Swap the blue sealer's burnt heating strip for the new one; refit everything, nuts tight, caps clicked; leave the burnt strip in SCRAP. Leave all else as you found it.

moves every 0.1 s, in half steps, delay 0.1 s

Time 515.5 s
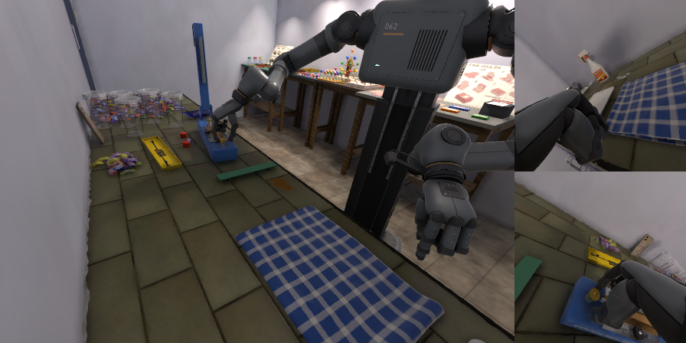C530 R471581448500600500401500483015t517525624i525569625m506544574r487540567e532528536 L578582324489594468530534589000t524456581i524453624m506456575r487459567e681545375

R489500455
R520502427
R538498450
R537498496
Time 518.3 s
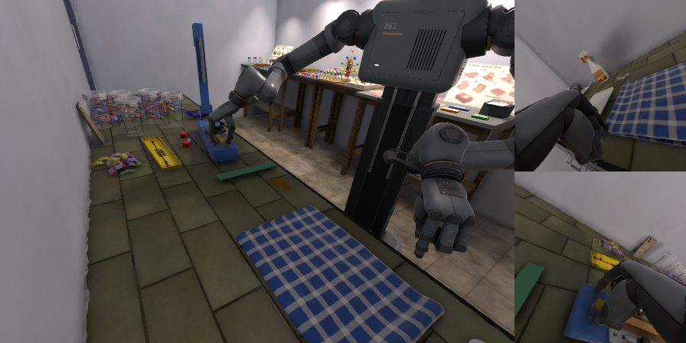C530 R472581439501600500401501483017t516523624i525568625m506544574r487540567e530531529 L578582324489594468531534589000t524456581i524453624m506456575r487459567e681545375

R525500509
R509500507
hold
hold
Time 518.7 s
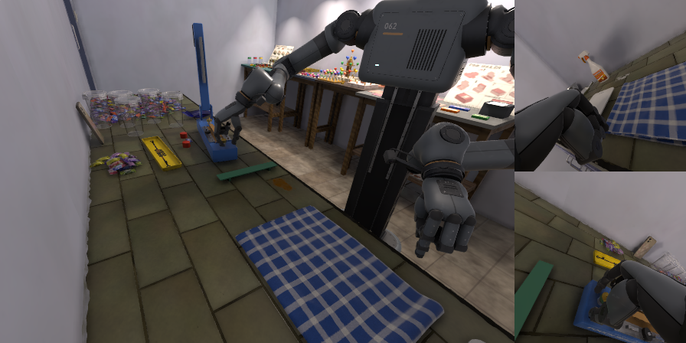C530 R476581439500600500401500484015t517524624i525568625m506544574r487540567e531532529 L578582324489594468530534589000t524456581i524453624m506456575r487459567e681545375

hold
hold
R485500538
R469500568e508466553
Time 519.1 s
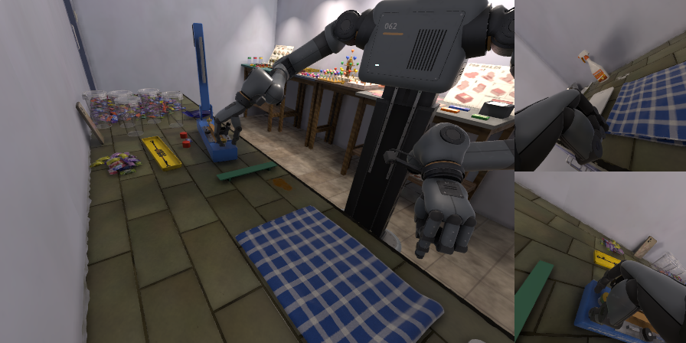C530 R475581442500600500401500484015t517524624i525568625m506544574r487540567e532531532 L578582323489594468530534589000t524456581i524453624m506456575r487459567e681545375

R462500550
R464500508
R489500455
R520500427
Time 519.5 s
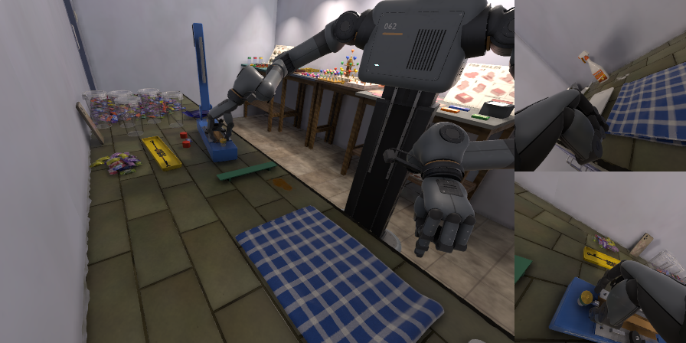C530 R469582445501600500401501484015t516524624i525568625m506544574r487540567e531529532 L578582324489594468531534589000t524456581i524453624m506456575r487459567e681545375

R539498452
R537498496t503504499
R511500545
R482500569t500500499
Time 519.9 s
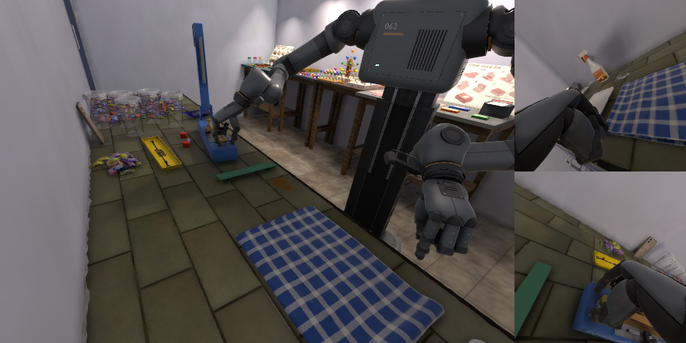C530 R475581442500600500401500483015t517525623i525569625m506544574r487540567e532530532 L578582323489594468530534589000t524456581i524453624m506456575r487459567e681545375

R478502532t500499500
R491502482e489500483
R498498468
hold
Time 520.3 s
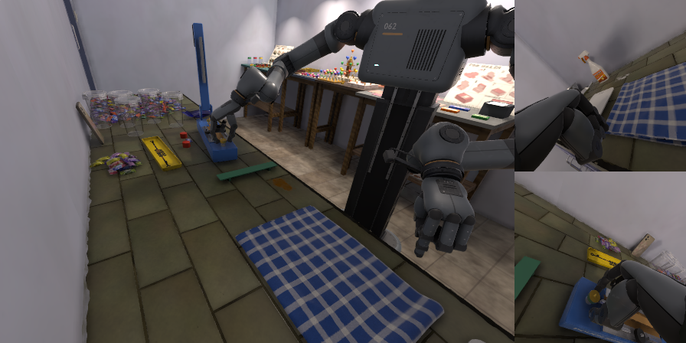C530 R472582443501600500401501484015t517524623i525568625m506544574r487540567e531529532 L578582324489594468530534589000t524456581i524453624m506456575r487459567e681545375

hold
hold
hold
hold
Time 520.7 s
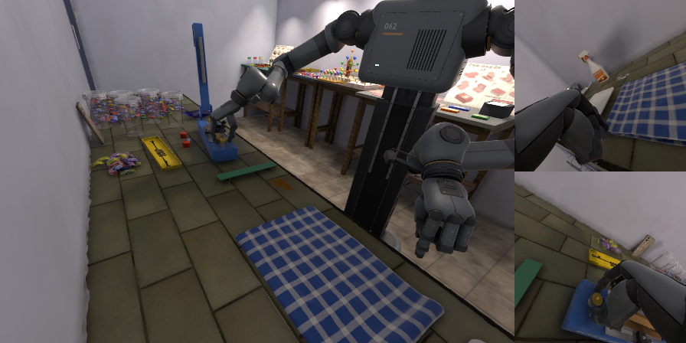C530 R472581443501600500401500484015t517524623i525568625m506544574r487540567e531529532 L578582324489594468530534589000t524456581i524453624m506456575r487459567e681545375

hold
R516500485
R526498479501500502500
R509498516
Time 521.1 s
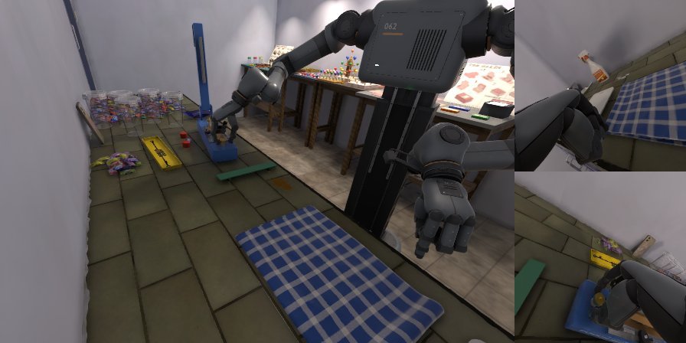C530 R474581441500600500401500484015t517524623i525568625m506544574r487540567e531530531 L578582324489594468530534589000t524456581i524453624m506456575r487459567e681545375

R482500557
R463502547
R464502508
R487500456
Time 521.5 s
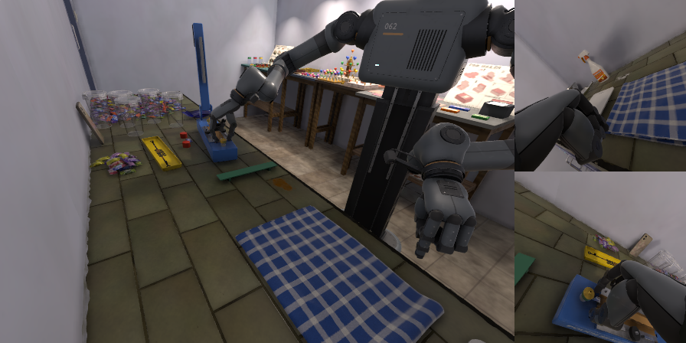C530 R470581448500600500401500484015t517524623i525568625m506544574r487540567e532528536 L578582324489594468530534589000t524456581i524453624m506456575r487459567e681545375

R519500428
R538498450
R537498496t503504500e504500509
R512500547
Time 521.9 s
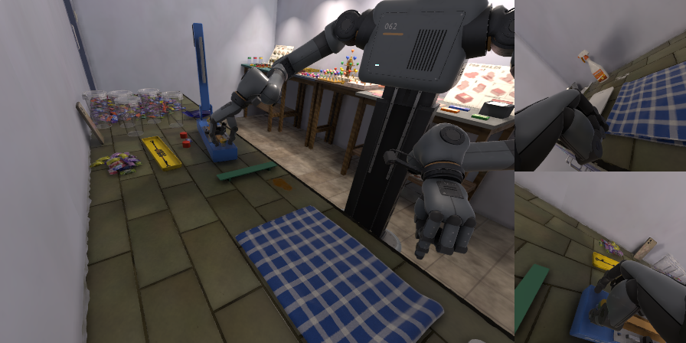C530 R475581439500600500401500484016t517524624i525568625m506544574r487540567e531531529 L578583323489594468530534589000t524456581i524453624m506456575r487459567e681545375

R481500572
R463500547
R465502503
R488500453
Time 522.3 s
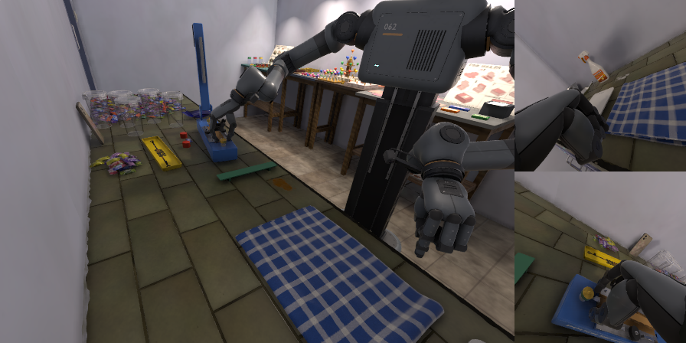C530 R469581448500600500401500484015t517525624i525568625m506544574r487540567e531528535 L578582324489594468530534589000t524456581i524453624m506456575r487459567e681545375

R519500428
R539498452
R537498496
R510500546e511480545
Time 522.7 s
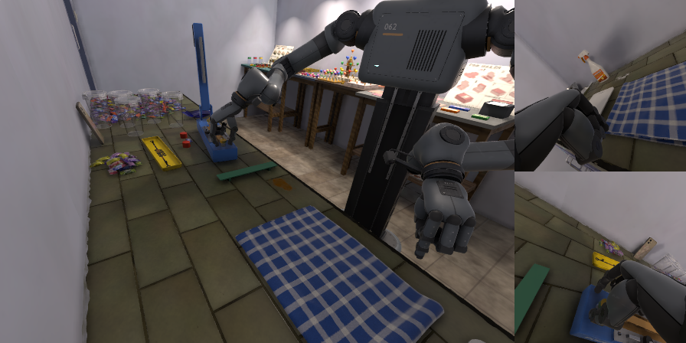C530 R474582438500600500401500484016t517524624i525568625m506544574r487540567e530532528 L578583323489594468530534589000t524456581i524453624m506456575r487459567e681545375

R479500571e511466556
R464502549
R465502505
R490498454
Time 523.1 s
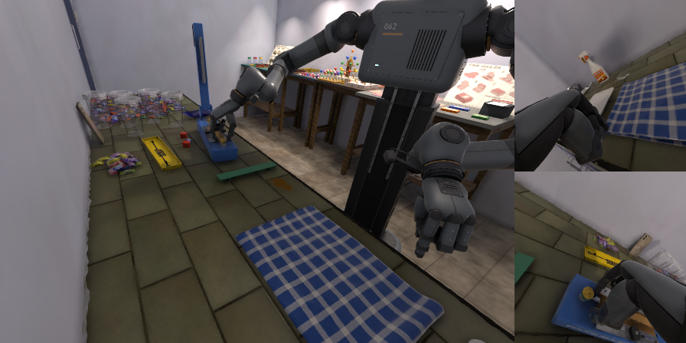C530 R470582449500600500401500484015t517524624i525568625m506544574r487540567e532527536 L578582324489594468530534589000t524456581i524453624m506456575r487459567e681545375

R520498427
R536498451
R535498495
R510502548
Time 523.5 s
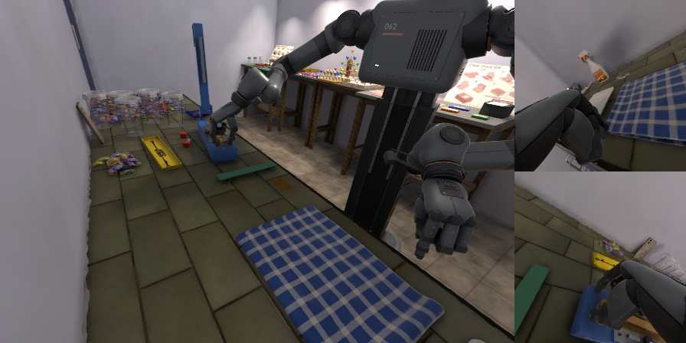C530 R475582439500600500401500484015t517524624i525568625m506544574r487540567e531531529 L578583323489594468530534589000t524456581i524453624m506456575r487459567e681545375

R481500572e512468558
R464500549e501474530
R465502503e490494491
R488500453
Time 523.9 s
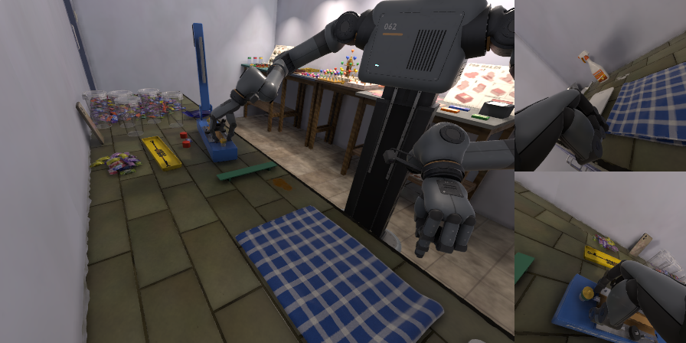C530 R470582449500600500401500484015t517524624i525568625m506544574r487540567e532527536 L578582324489594468530534589000t524456581i524453624m506456575r487459567e681545375

R520500427
R539498452
R537498496
R510500548
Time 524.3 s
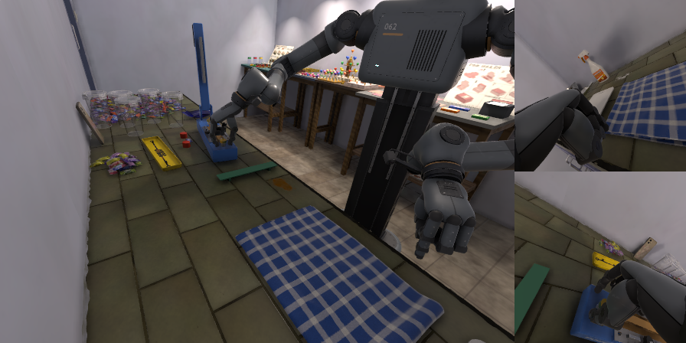C530 R474582438500600500401500484016t517524624i525568625m506544574r487540567e530531528 L578583323489594468530534589000t524456581i524453624m506456575r487459567e681545375

R480500573
R463502547
R465502503
R488498453e482510460
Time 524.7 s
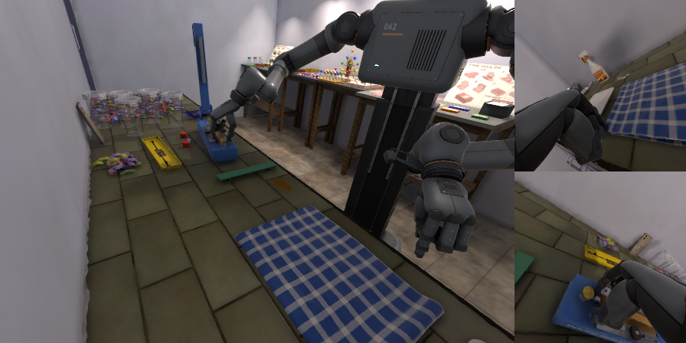C530 R470582448500600500401500484015t517524624i525568625m506544574r487540567e532528536 L578582324489594468530534589000t524456581i524453624m506456575r487459567e681545375

R519500428e484518448
R539498452
R537498496
R512502547
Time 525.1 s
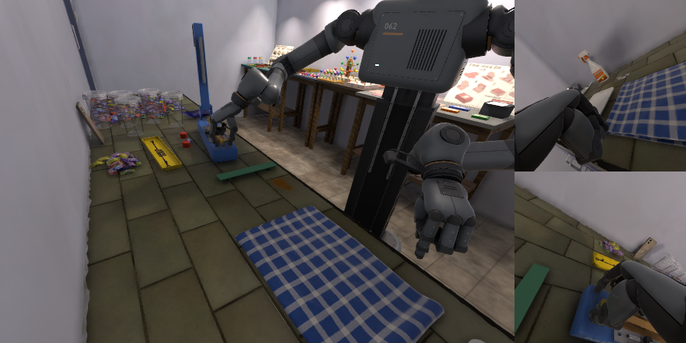C530 R474582438500600500401500483016t517524624i525568625m506544574r487540567e530531528 L578583323489594468530534589000t524456581i524453624m506456575r487459567e681545375

R480500573
R463500547
R462500509
R475500491
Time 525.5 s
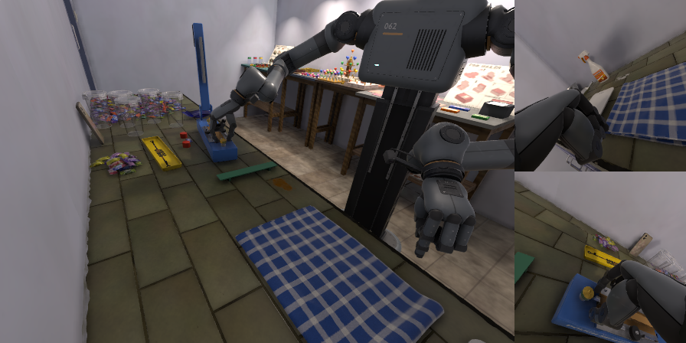C530 R470582449500600500401500484015t517524624i525568625m506544574r487540567e532527536 L578582324489594468530534589000t524456581i524453624m506456575r487459567e681545375

R491500493
hold
hold
R501500502
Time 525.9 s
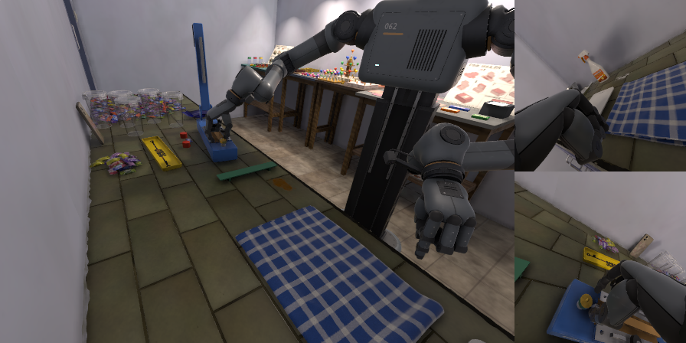C530 R468582447500600500401500484015t517525624i525568625m506544574r487540567e531528534 L578582324489594468530534589000t524456581i524453624m506456575r487459567e681545375

hold
R509500479
R523500444
R535500441
